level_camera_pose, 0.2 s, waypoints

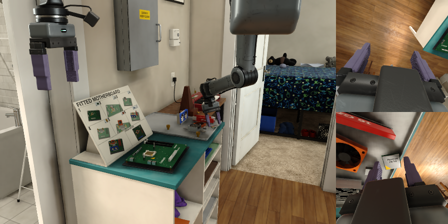R 267 509 1490, 22 97 -12, 97 -20 12, 52. L -247 102 605, 0 100 0, 24 0 97, 94. Base. Camera 1321, 0 28 96, 100 0 0
R567627623522597488597480512052 L438526401500600500524500597094 B500500500

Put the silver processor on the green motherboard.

R567629622522597489597480512052
